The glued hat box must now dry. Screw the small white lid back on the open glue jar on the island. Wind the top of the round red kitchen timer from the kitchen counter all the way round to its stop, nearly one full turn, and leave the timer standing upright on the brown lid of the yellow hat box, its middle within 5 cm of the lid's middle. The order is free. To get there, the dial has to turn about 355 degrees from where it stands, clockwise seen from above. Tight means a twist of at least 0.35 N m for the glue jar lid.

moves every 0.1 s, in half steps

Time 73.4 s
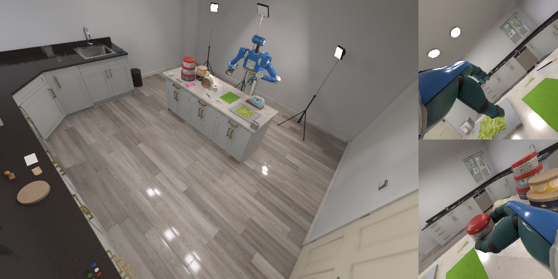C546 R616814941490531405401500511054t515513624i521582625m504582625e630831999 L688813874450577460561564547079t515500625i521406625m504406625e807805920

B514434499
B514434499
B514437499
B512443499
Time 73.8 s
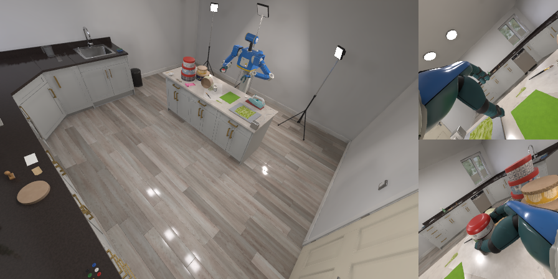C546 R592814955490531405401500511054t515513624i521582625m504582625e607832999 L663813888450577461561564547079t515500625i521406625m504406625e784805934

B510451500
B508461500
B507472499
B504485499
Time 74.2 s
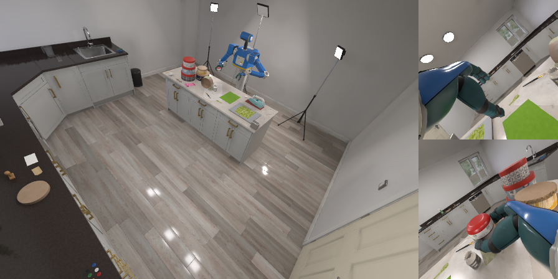C546 R575814965490530405401500511054t515513624i521582625m504582625e592832999 L647812898450577460561564547079t515500625i521406625m504406625e769804942

hold
hold
hold
hold
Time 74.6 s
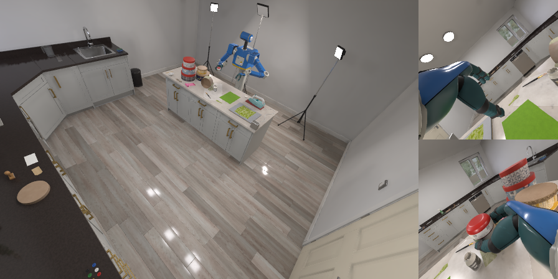C546 R576814964490531405401500511054t515513624i521582625m504582625e591832999 L648813896450577461561564547079t515500625i521406625m504406625e768804943

hold
hold
R488498519500504500500
R477496534500508500500
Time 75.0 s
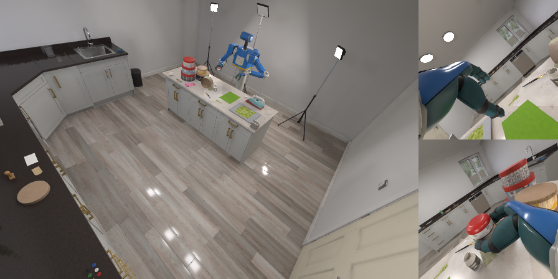C546 R575814965489531406401500512054t515513624i521582625m504582625e591832999 L647813897450577461561564547079t515500625i521406625m504406625e767805943

R461496556500512500500e500486548 L504498502
R448496571500516500500e499478562
R437496584500520500500e500472570
R435496586500520498500e506472570
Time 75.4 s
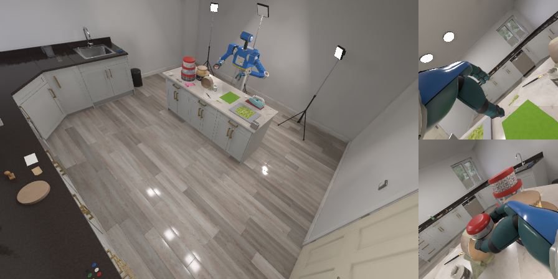C546 R565814978479531407402500522054t515513624i521582625m504582625e591828999 L647813897449577461561564547079t515500625i521406625m504406625e768805943

R433496586502520498500e508470568
R435496586502522500500e510468565
R435496584500522500500e511466561
R435496584500522500500e513466561
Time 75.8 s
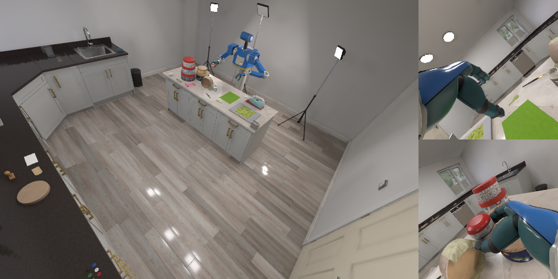C546 R551814994467532411406501535054t515513624i521582625m504582625e593821999 L647813897450577461561564547079t515500625i521406625m504406625e768804943

R435496586500520500500e517466557
R437496584502520500500e516468551
R436496576502520500500e513472539
R435496560500518500500e506478524
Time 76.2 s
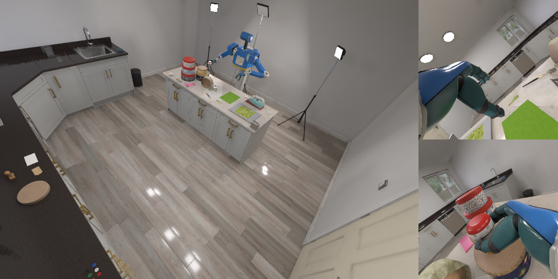C546 R538813999456533417412501547054t515513624i521582625m504582625e596814999 L647813897450577461561564547079t515500625i521406625m504406625e768805943

R434500530500514500500e490490501
R434506498e472502478
R433506472e460508459
R432508460e458510452
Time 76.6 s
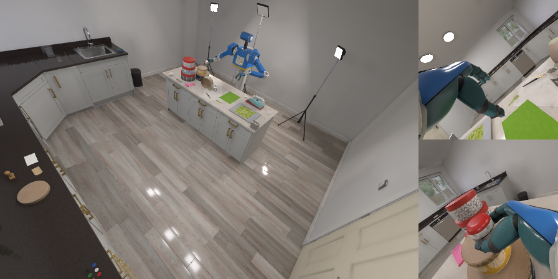C546 R524815999451533419415501552054t515513624i521582625m504582625e592814999 L647813897450577461561564547079t515500625i521406625m504406625e768805943

R436506457e457508450
R440506461e462508451
R455504470e470506460
R468500479e479502470
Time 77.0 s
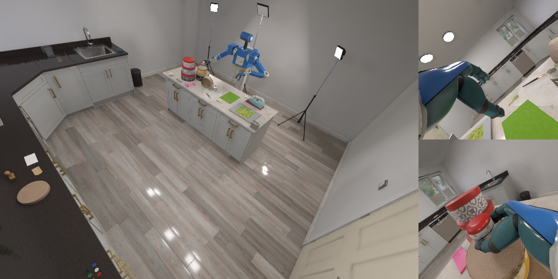C546 R511817999451533420415501553054t515513624i521582625m504582625e584815999 L647813897450577461561564547079t515500625i521406625m504406625e768805943

R485500489e488502483
Re495500492
hold
hold
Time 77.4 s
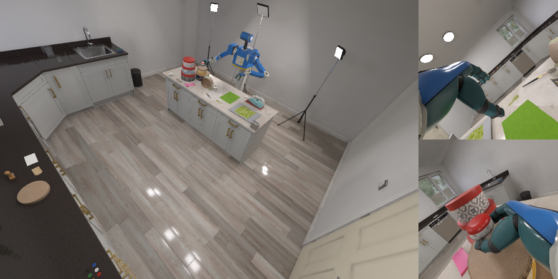C546 R509817999451533420415501552054t515513624i521582625m504582625e583815999 L647813897450577461561564547079t515500625i521406625m504406625e768805943

hold
hold
R506496501
hold
L502496502
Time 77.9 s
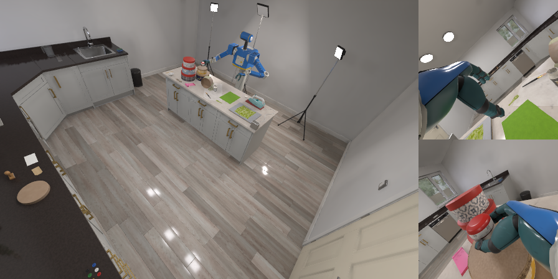C546 R510817999451533420415501553054t515513624i521582625m504582625e583816999 L647813897450577461561564547079t515500625i521406625m504406625e768805943

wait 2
R502496500
R502500500
R504512498500500502500
R504524498
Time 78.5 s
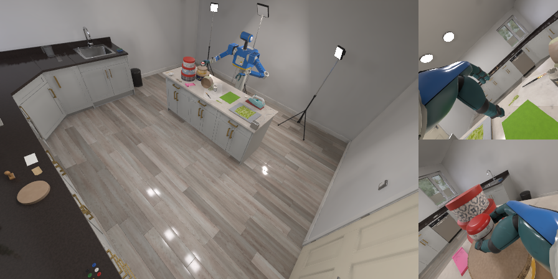C546 R510818999451533420415501553054t515513624i521582625m504582625e584816999 L647813897450577461561564547079t515500625i521406625m504406625e768805943

R504532500
R504528500e508510497
R504518502
R502508502t502524496i500485498m501491498
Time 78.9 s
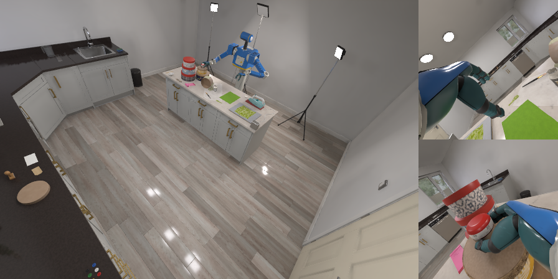C546 R510824999450533420415500553054t515513624i521582625m504582625e586819999 L647813897450577461561564547079t515500625i521406625m504406625e768805943

Rt500499500i500499500m500499500
Rt500498500i500502500m500502500
Rt500497500i500504500m500504500
Rt500489499i500511500m500511500
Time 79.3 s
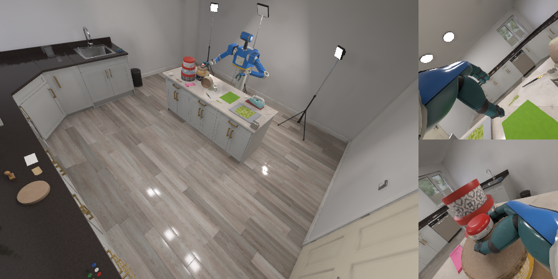C546 R510825999450533420415500553061t515509624i521584625m504585625e586819999 L647813897450577461561564547079t515500625i521406625m504406625e768805943

Rt501488499i500512500m500511500
Rt500494500i500505500m500504500
Rt500501501i500498500m500498500
hold
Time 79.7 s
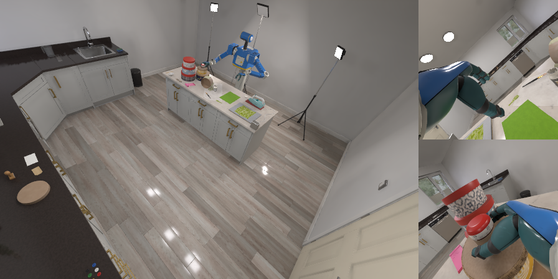C546 R510825999450533420415500553078t515500624i521593626m504592625e586819999 L647813897450577461561564547079t515500625i521406625m504406625e768805943

Rt500503500
hold
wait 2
R505494506t500496500i500504500m500504500
R507490509t500494500i500506500m500506500
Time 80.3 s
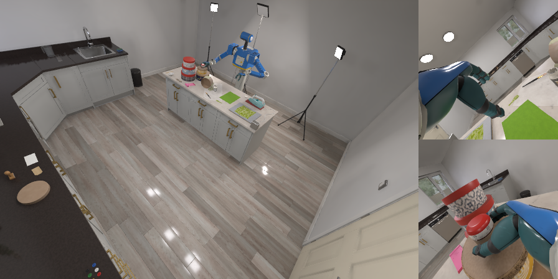C546 R510825999450533420415500553075t515502624i521592626m504592625e586819999 L647813897450577461561564547079t515500625i521406625m504406625e768805943

R512484519t500494500i500506500m500506500
R519480528t500495500i500505500m500505500
R528476544t500496500m500504500e516480543
R537472553i500502500e523474554
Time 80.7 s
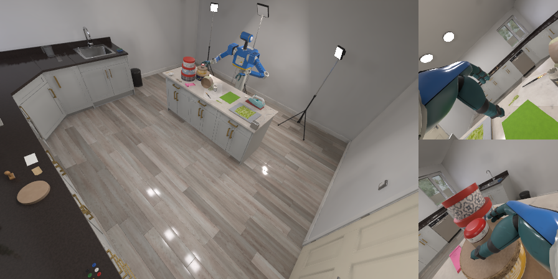C546 R513822999450533420415500553090t515494624i521599626m504599626e588817999 L647813897450577461561564547079t515500625i521406625m504406625e768805943

R547468560e533472559
R555468559498500502500e555492553
R565468555e568506546
R569470550498502502500e568504542
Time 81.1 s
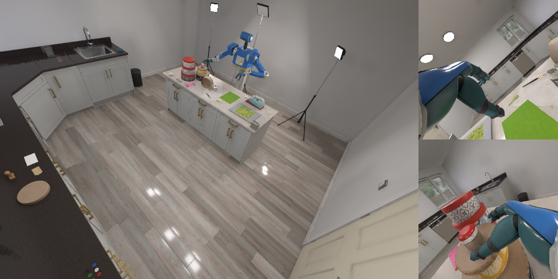C546 R524816999450532419415500553092t515493624i521600626m504600626e598814999 L647813897450577461561564547079t515500625i521406625m504406625e768805943

R560474539498502502500e551494536
R543480528
R521488514
hold
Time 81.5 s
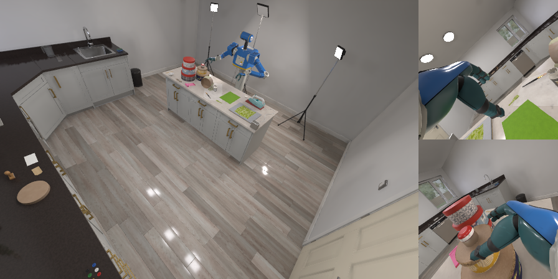C546 R533812999449531420415500553092t515493624i521600626m504600626e606813999 L647813897450577461561564547079t515500625i521406625m504406625e768805943

hold
hold
hold
hold
R511504485500498500500 L510504499502496498500
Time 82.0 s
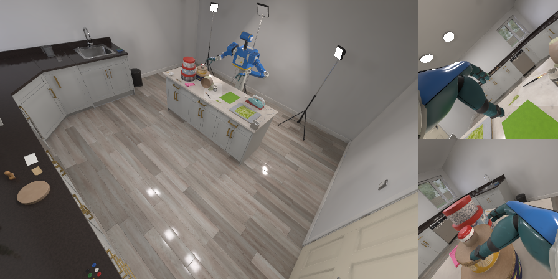C546 R533812999449531420415500553092t515493624i521600626m504600626e606813999 L647813897450577461561564547079t515500625i521406625m504406625e767805943

R519512464 L522512498506492495500t500501500i500501500
R533524437502498500500e482544449 L536522493511486493500t501500500m500501500
R543532418504498498500e478554430 L547532490515482493500
R550536405504496498500e481560417 L553538487517480490500
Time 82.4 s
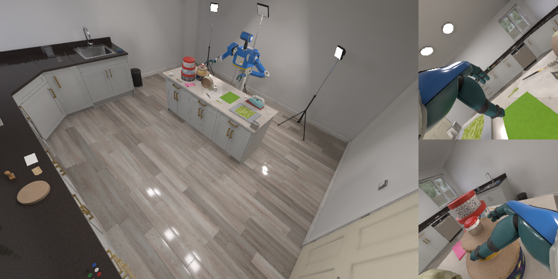C546 R538817999450532419415499552092t515493624i521600626m504600626e603820999 L653817896456581462559558556078t515500625i521407625m504406625e770804945

R552536401504496498500e488562411 L555538487519478490500t500501500
R552538401504496498500e494556406 L555536487519478488500t500499500
R550536403504496498500e500550406 L555536489517478488500
R550536405504496498500e504544407 L555536489517478488500t500499500
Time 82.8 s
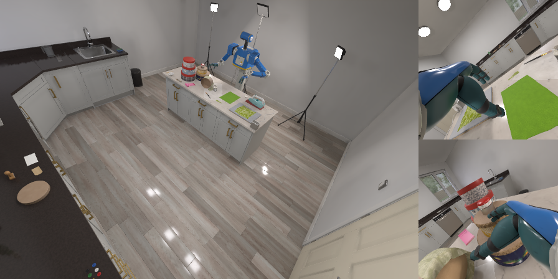C546 R548825993453535419414499550092t515493624i521600626m504600626e602832999 L664826893467589467553546571078t516499625i521407625m504407625e774802948

R550536405504496498500e508538407 L555538489517478490500t500501500i500501500
R552538403504496498500e510532407 L553538487517478490500t500497500i500504500m500502500
R550538403504496498500e514528408 L553538489519478488500t500501500i500501500m500501500
R550538403504494498500e516522410 L553538489519478488500t500497500i500502500m500502500
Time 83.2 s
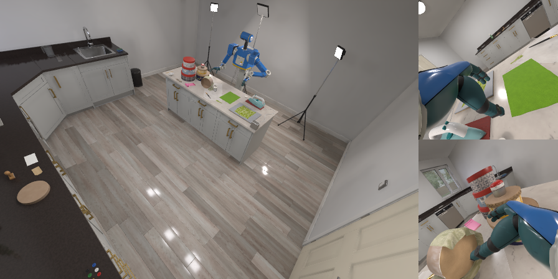C546 R558833974455538419412499548092t515493624i521600626m504600626e604839999 L676834891478594475544533584075t516498625i521409625m504408625e776801951

R548538405504496496500e518516412 L553536487517480488500t499500500i501498500m500499500
R550538403504496496500e520510410 L555538487517478490500
R550538405504496498500e520506410 L555538487517478490500i500499500m499500500
R550538403504496498500e522502410 L555538489519478488500m500501500
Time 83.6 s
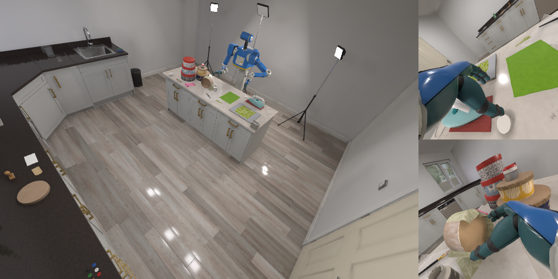C546 R568841954458541419411499546092t515493624i521600626m504600626e608841999 L687843888488598484533519593076t515498625i521408625m504407625e778800952

R550536405504496498500e522496412 L553536489517480488500
R548536405504496498500e524490412 L551536489517480488500
R546536410504496498500e525486416 L549536490517480490500
R538528428504496498500e522486430 L541528490513482491500
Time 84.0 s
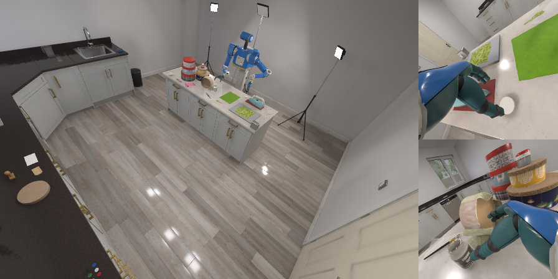C546 R578849934460544419410499544092t515493624i521600626m504600626e613840999 L698851886497600496520505598075t515498625i521408625m504408625e778799952

R528516451e516488452 L528518496509488493500
R514506479 L514506501
R504500496
L500496504
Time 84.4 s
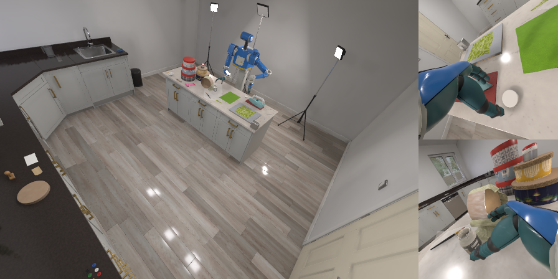C546 R581852927461545420410499543092t515493624i521600626m504600626e615838999 L702854884500600500515500599075t515498625i521408625m504408625e778799951

hold
hold
hold
hold
R498498504
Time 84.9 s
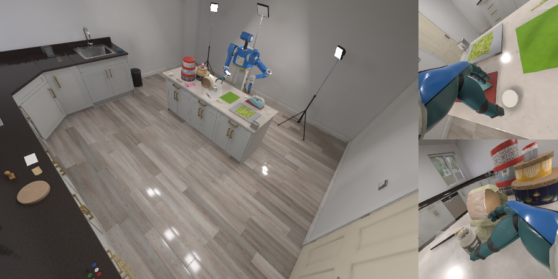C546 R581852927461545419410499543092t515493624i521600626m504600626e615838999 L702854885500600500515500599075t515498625i521408625m504408625e778799951

hold
hold
R498498502
hold
hold
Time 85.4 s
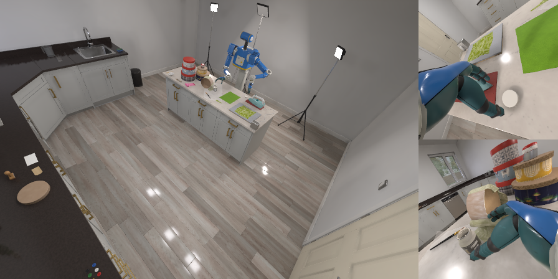C546 R581852928461545419410499543092t515493624i521600626m504600626e615838999 L702854885500600500515500599075t515498625i521408625m504408625e778799951

R495508490500500498500t500503501i500499500 L496510502t500499500i500503500m500501500
R488520477502502498500t500509502i500495501m500497500 L494526503500498500500t500495500i500505500m500502500
R478538456504504496500t500505501i500498501m500499500e489472443 L490550503t500499500i500502500m500501500
R473550442506506495500t501514501i500492501m500495500e471452420 L490566501t500494500i500505500m500503500
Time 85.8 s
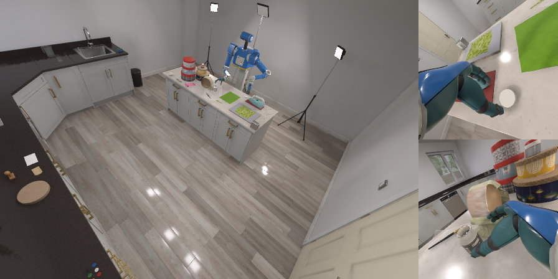C546 R579856923461546420410500544083t515499626i521597626m504598626e614836999 L701859885500600500514500599070t515496625i521412625m504410625e777802952

R468554437506508495500t500499499i500499499e468438408 L490570501t500500499i500499500m500501500
R467548441506506497500t500498499m500495500e480434407 L492562501t500502500i501500500
R472538450504504498500t500497499i500501499m500496500e495438418 L496550502t500501500i500499500m500501500
R477526462t500500499i500497500e506444429 L500538504
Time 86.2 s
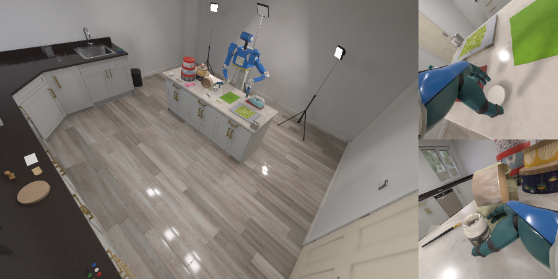C546 R572867910458549424412500548078t515501625i521595626m504593626e610824999 L699872884500600500514500599070t515496625i521412625m504411625e773809953

R484516475t500506501i500495501m500498500 L500526504
R489510485t500518500i500488500m500494499 L500516504
Rt500503500i500499500m500498500
Rt500508499i500496500m500496500
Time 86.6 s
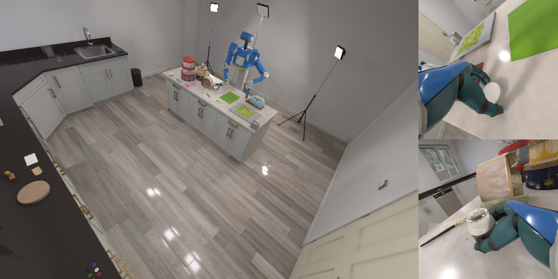C546 R570870906458550424412500548061t515512625i521587626m504588625e612817999 L699877884500600500514500599068t515495625i521412625m504412625e772811955

Rt500489499i500506499m500504500
Rt500500499i500499499m500495500 Lt500496500i500506500m500505500
R500496502t500501499i500498499
Rt500503500i500495500m500495500 Lt500496500i500505500m500505500
